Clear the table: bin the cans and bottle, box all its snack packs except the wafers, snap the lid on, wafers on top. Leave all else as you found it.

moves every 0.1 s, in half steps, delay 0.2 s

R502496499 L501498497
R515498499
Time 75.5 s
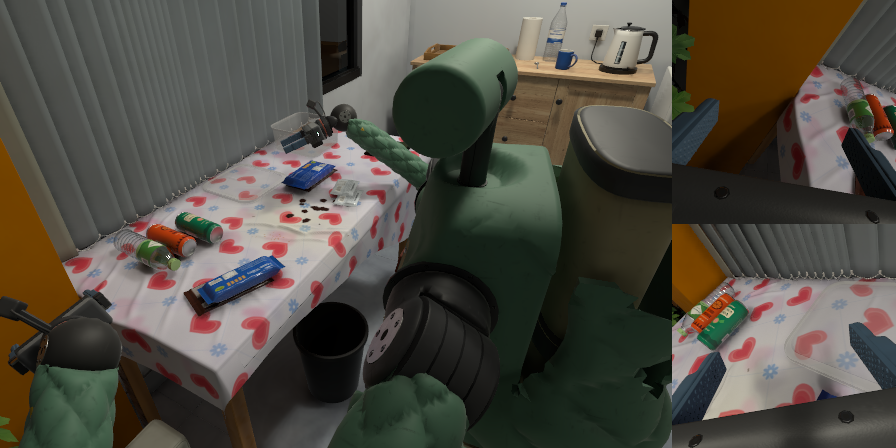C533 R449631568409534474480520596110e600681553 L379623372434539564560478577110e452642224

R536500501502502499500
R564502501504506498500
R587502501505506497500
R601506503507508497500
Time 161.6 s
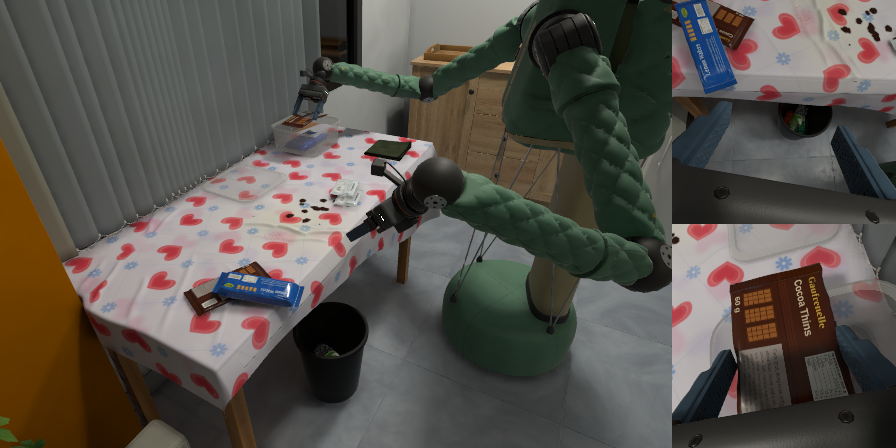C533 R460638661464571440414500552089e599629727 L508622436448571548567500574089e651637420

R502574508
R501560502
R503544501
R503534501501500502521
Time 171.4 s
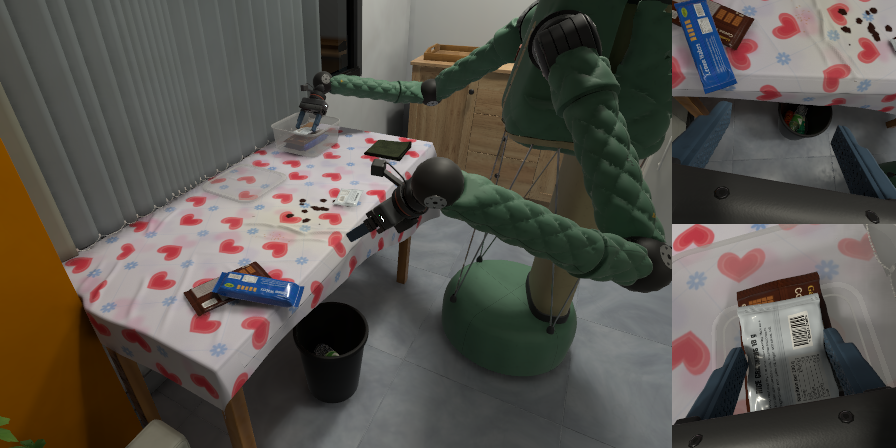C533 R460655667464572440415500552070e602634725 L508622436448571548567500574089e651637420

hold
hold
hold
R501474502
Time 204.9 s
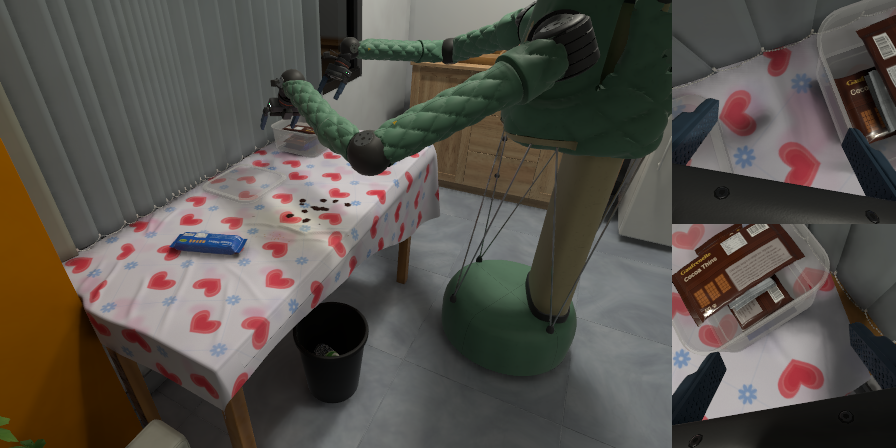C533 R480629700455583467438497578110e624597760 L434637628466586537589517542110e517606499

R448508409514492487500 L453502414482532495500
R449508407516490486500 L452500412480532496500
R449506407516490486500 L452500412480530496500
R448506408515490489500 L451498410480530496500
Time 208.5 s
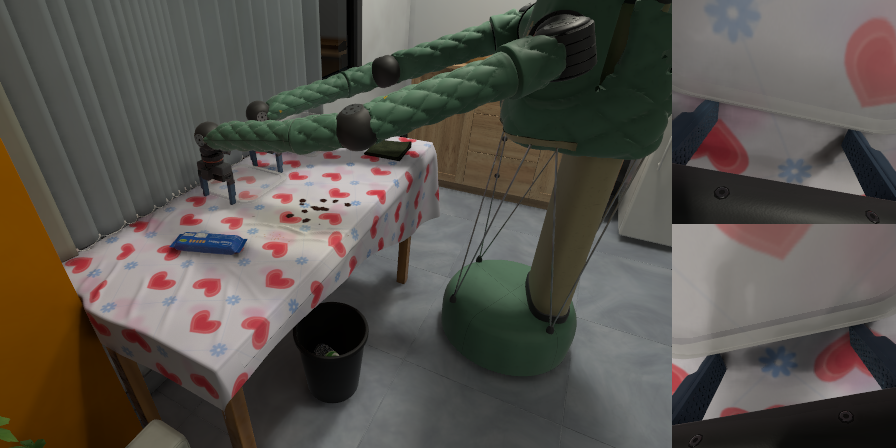C533 R427670611503600505414500551110e543592654 L394670554498600496586500449110e510591506

hold
R503494496 L509496514
R506478504 L511480519e497508537
R510456513 L515458528
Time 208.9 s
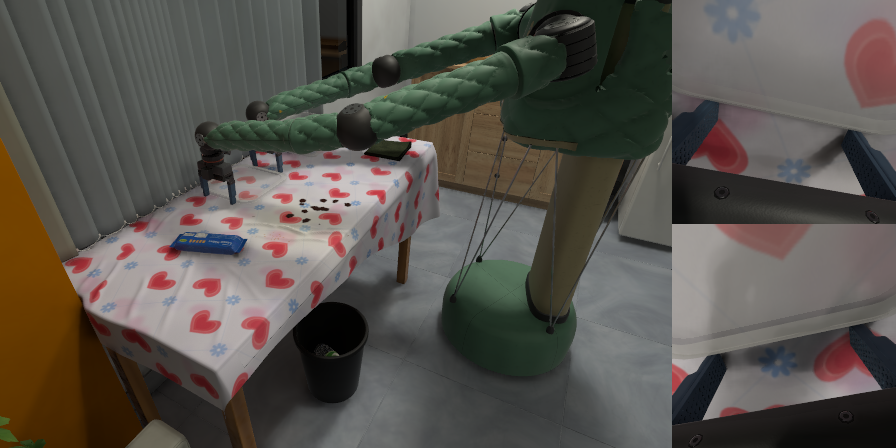C533 R427670611503600505414500551110e543592654 L394670555497600495586500449110e510591506

R523432529 L528432544
R532414545496500502500 L538414562
R537406555e512486572 L543406573
R538408557 L544408574
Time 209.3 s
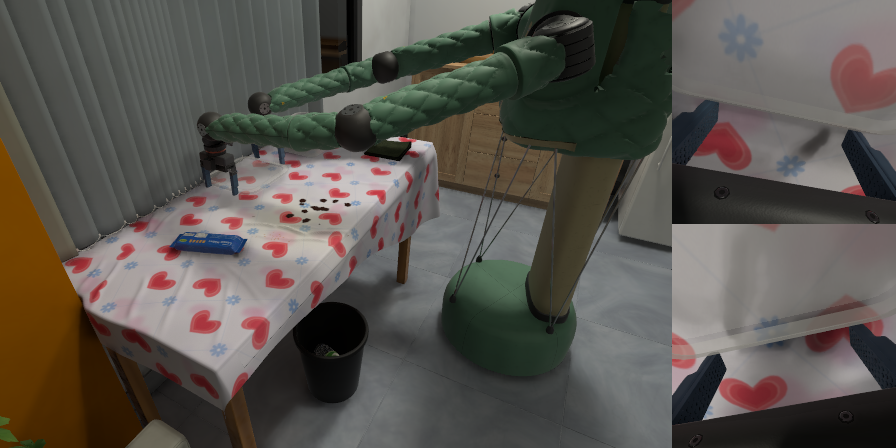C533 R431659618502600505414499551110e545589671 L398659562497600495586500450110e510588501

R539416559 L545416576
R542422566 L548422583
R548440574 L554440592
R554456583 L559456601
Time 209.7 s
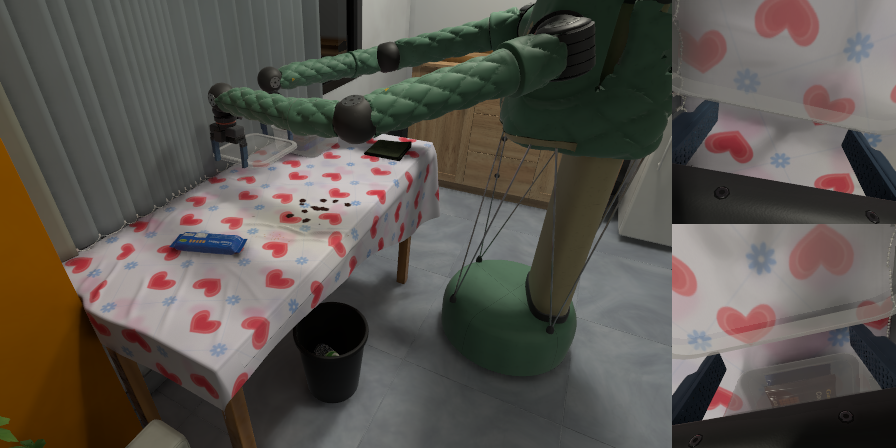C533 R439643632502600505414499551110e550584691 L406642576497600495586500450110e509583500

R558476590 L562474608
R559488592497502499500 L563486610
R558496590 L564494607
R557496588 L563496605504502500500e498524570
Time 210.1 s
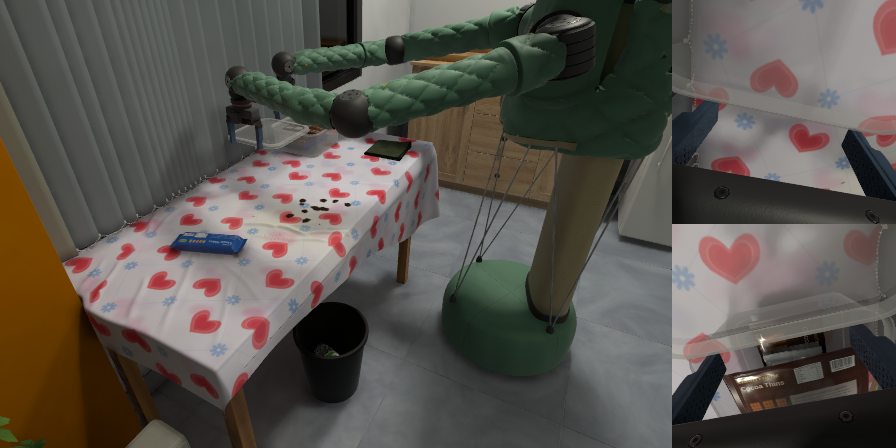C533 R451637652502600505414499551110e561584712 L418637596497600495586500449110e508582507

R558496590 L564496607
R558496590e551516558 L564496607
R558496590 L564496607502502499500
R558498590 L566498606
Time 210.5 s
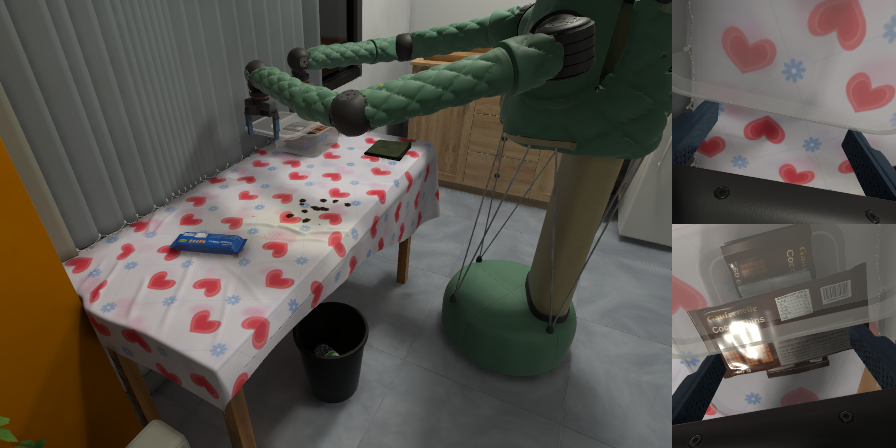C533 R463638672502600505414499552110e574584730 L429637616498600495586500449110e508585517

R556498586 L562498603
R550500578 L558502594504502500500
R536508554 L544510570
R521516526 L529518542
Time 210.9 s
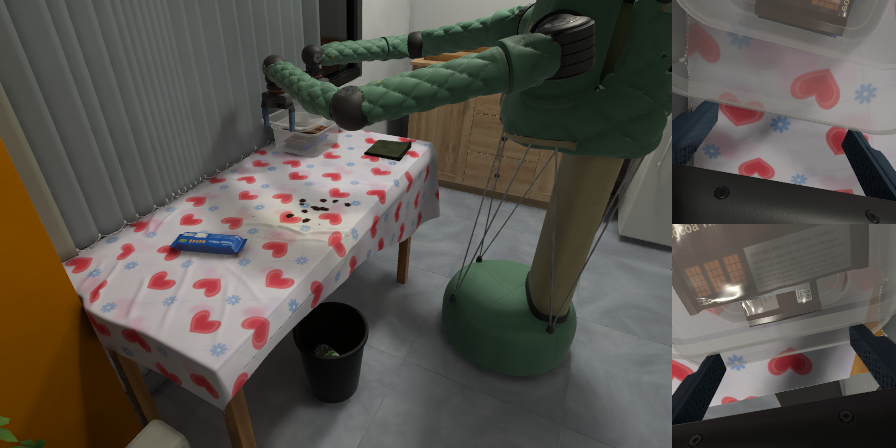C533 R475639692502600505414499552110e589585744 L441638636498600495586499448110e508586529

R509512505 L516514519
L509504509
hold
hold
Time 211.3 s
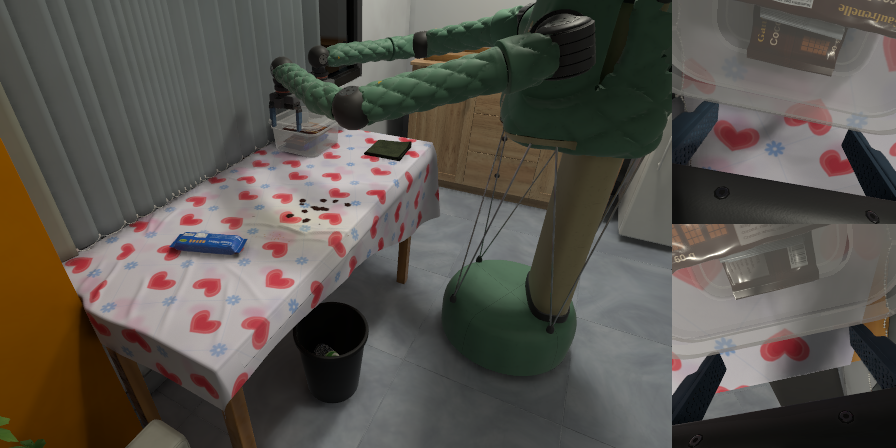C533 R477642697502600505414499552110e592586746 L444642641498600495586499448110e508588533

hold
hold
hold
R501506484500500500500 L508512498505502502500
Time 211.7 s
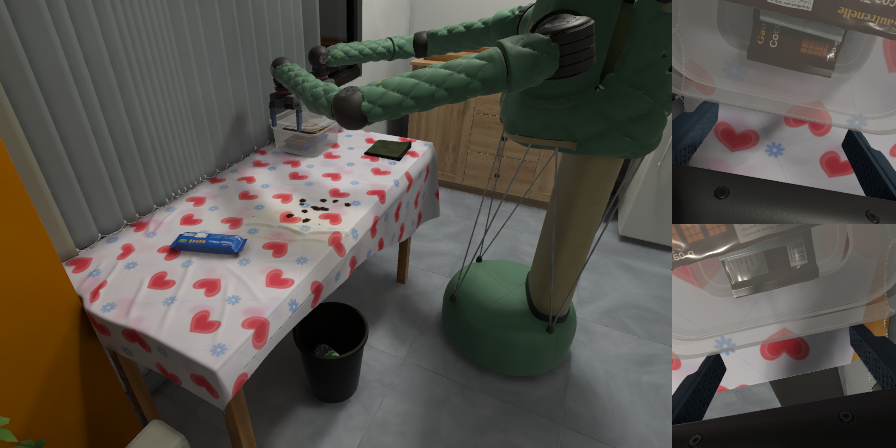C533 R478642697502600505415499552110e593585746 L444641641498600495586499448110e508588533

R503516479503500501500 L511526495510500502500
R501516479 L511524495
R500506487 L508508503
R499502494 L507502510
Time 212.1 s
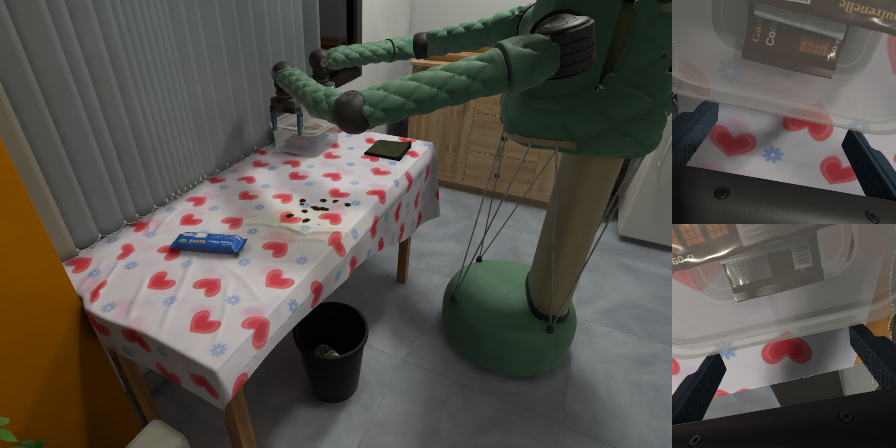C533 R478645695502600507414498552110e592587746 L445646639498600498586501449110e509591530

R499502498 L506500513
R497502499 L505498515
R496504500 L503498516
R496502495496500500500 L505500511500502500500
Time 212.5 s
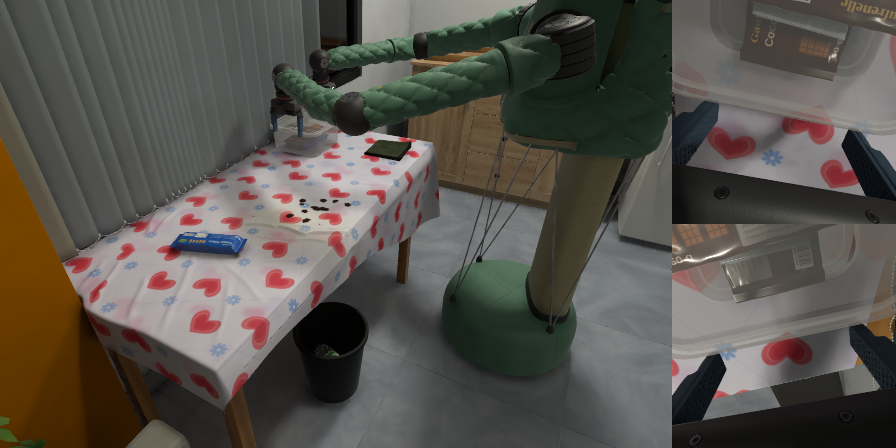C533 R478646696502600507415498552110e592587746 L445647640497600498586501449110e509591531

R498504492
R499504489496500500500 L509500505500500500500
R499504489 L508500503500500500500
R499504489496500502500
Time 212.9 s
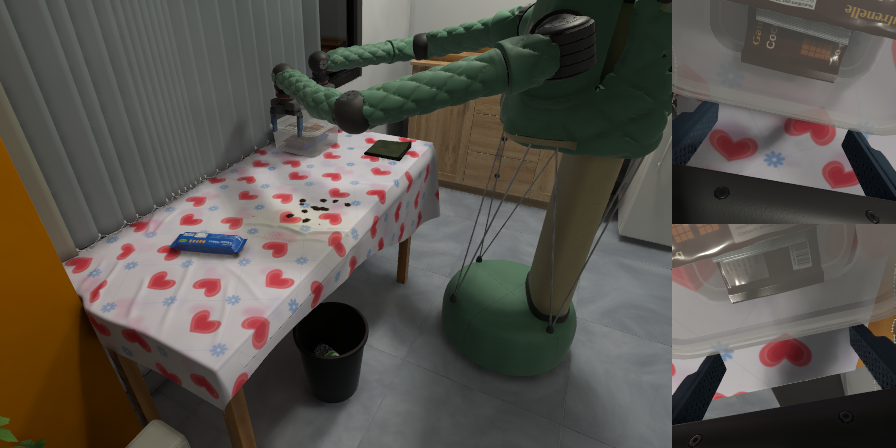C533 R478647697503600505414500552110e592588746 L444647641498600496586500448110e509590533

L507500506
R499502489
hold
L506500504
R503494496 L500498496
R506486499 L497492488
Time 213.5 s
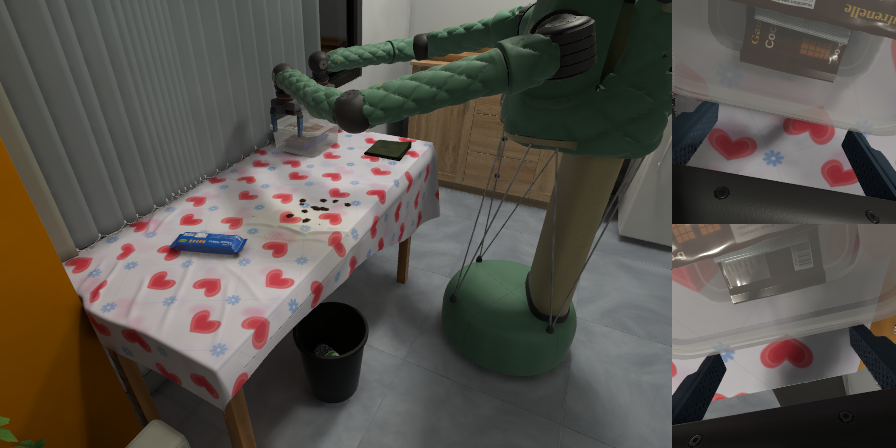C533 R478647697503600504414500552110e593588746 L444647641498600495586500448110e509590533

R503474496495500504500 L497474488504500498500
R497464488492500506500 L503460496505500497500
R493472481488500508500 L511468510511500495500e503508516
R489488476486500509500 L516484519516500492500
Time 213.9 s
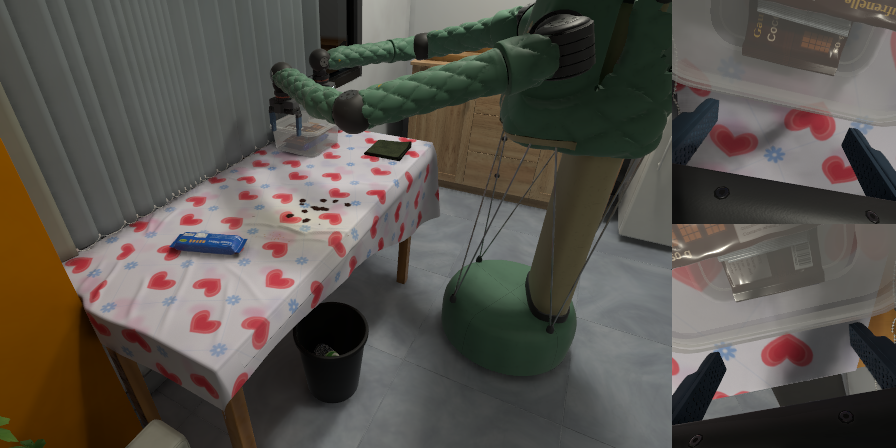C533 R478643696501600501414500552110e594587747 L444643640499600497586500448110e509589531

R486500476485500509500 L517498523517500490500
R486502476485500509500 L516502524517500490500
R492510484490500507500 L512510516512500492500
R498518490 L508516507
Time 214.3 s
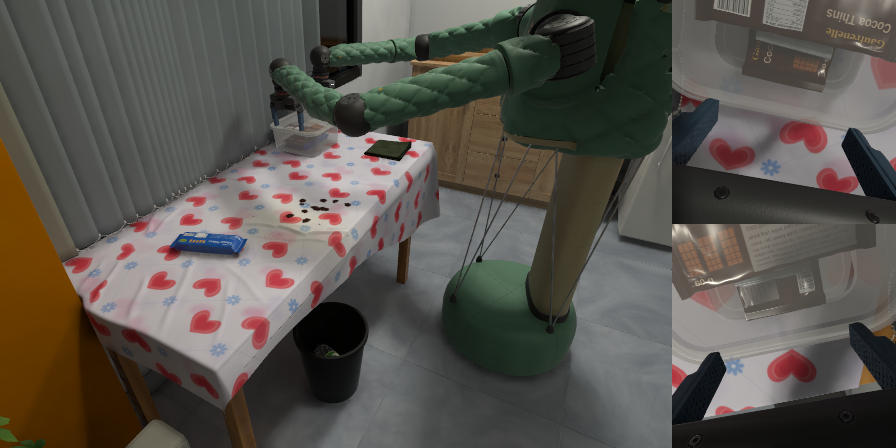C533 R475642691494599490414500552110e595590747 L447642645506599509586500448110e510593530

R502518495 L504520500
R503518496 L504520498502500499500
hold
L502518499
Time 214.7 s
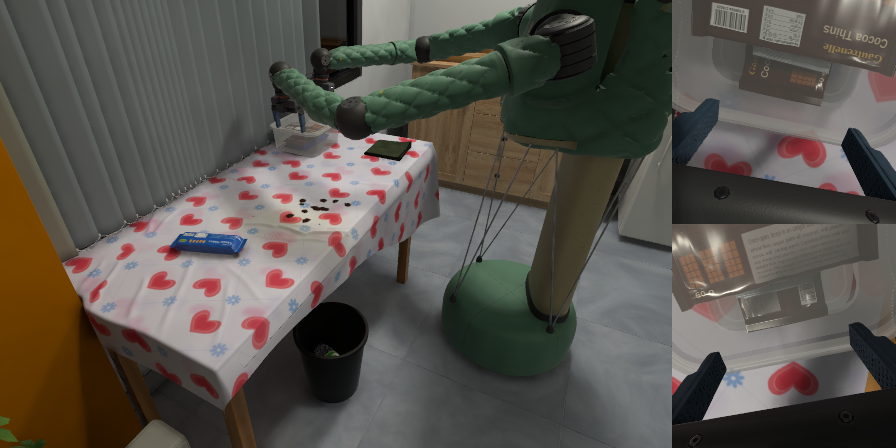C533 R474644691493599488414500552110e595591747 L448644646507599512586500448109e510594531

hold
hold
R504500498 L501500497498500501500
R505484502504500498500 L498484492497500504500
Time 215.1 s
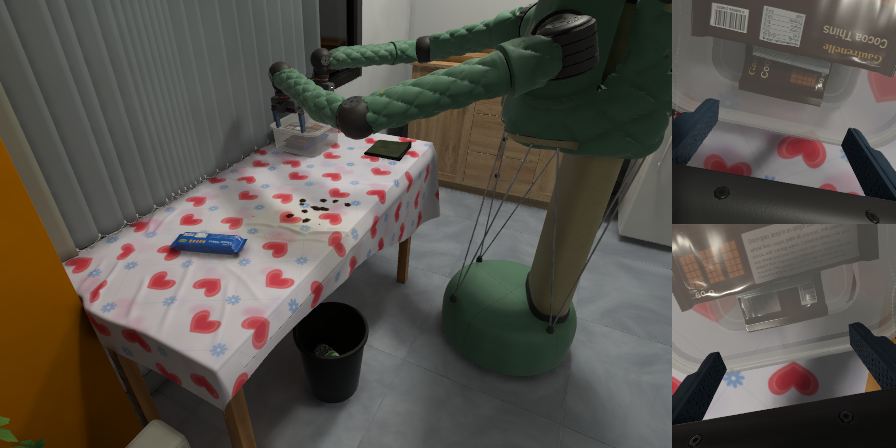C533 R474644691493599488414500552110e595591746 L448644646507599512586500448109e510595532

R512482512510500493500 L491482482492500506500
R518482520515500491500 L489482472486500509500
R523488525519500489500 L489488468483500510500
R521496526518500491500 L489498468483500510500
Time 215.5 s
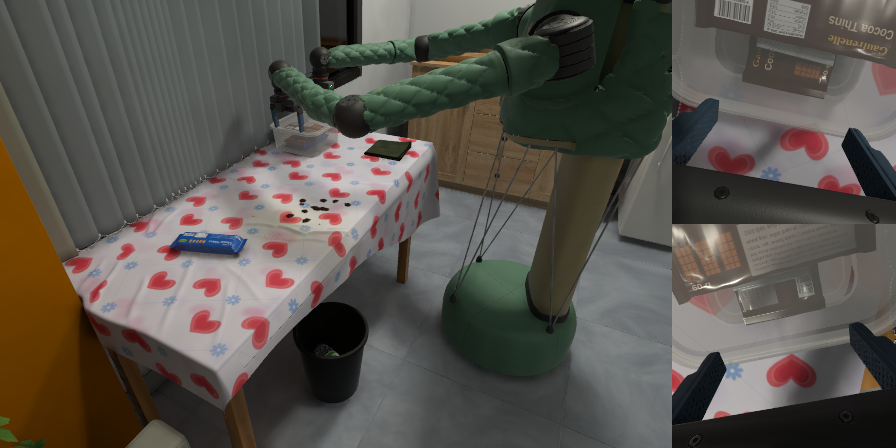C533 R476643694497600494414501552110e595589747 L446643643504600505585500448110e509592531

R511516515513500494500 L491516480488500508500
R504532505 L497530493494500505500
R496524491 L505522506
R492506484502500499500 L510506513
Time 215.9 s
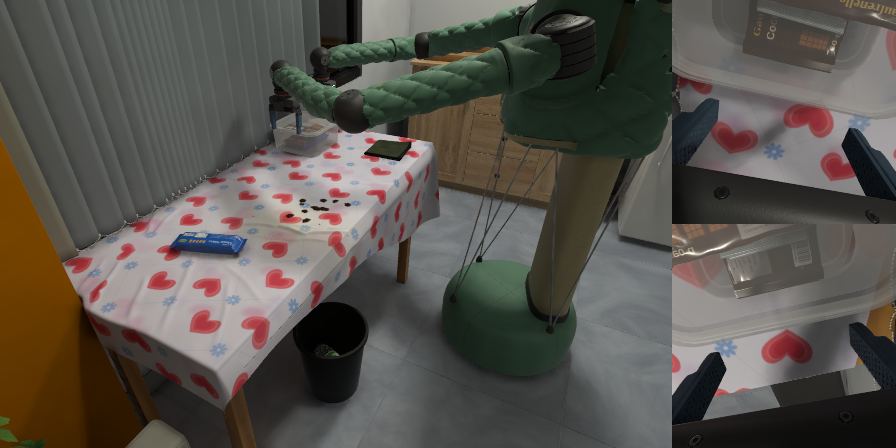C533 R479646697502600503414500552110e594588747 L444645639498600496586500448110e509590531

R495486485 L510488511
R498480487 L509482505
R498480487498500501500 L509482505
hold
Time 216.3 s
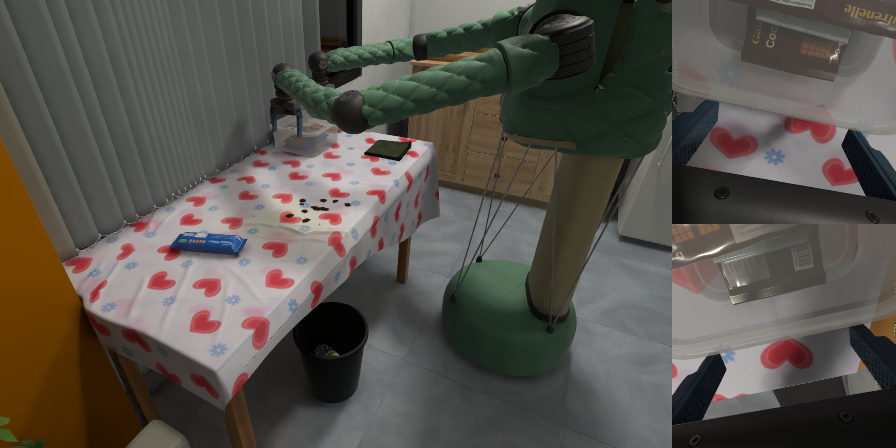C533 R478646696503600505415500552110e592587746 L444646640497600495586500448110e509590532

hold
L506492508
hold
hold
